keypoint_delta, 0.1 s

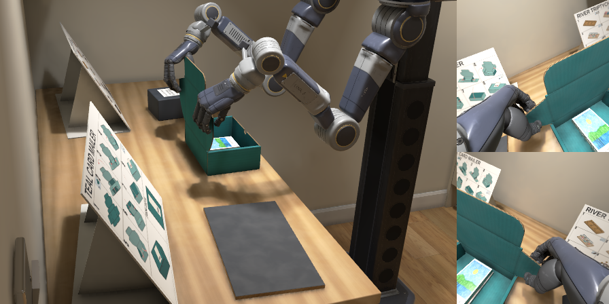R -122 537 1579, 14 94 -31, -91 1 -41, 15, tips 16 30 124, 21 60 125, 4 60 125, -13 57 122, -28 61 109. L -31 537 1312, -8 94 33, 97 0 24, 14, tips 15 -30 124, 21 -59 126, 4 -60 125, -13 -57 122, -28 -62 110. Base. Camera 1544, 1 43 90, 100 -3 0

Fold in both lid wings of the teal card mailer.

R501504500494499494506499500t499503500i500495500m500495500r500494500l500495500 L502504501491499500506499503t500496500i500505500m500505500r500506500l500506500 B500500500
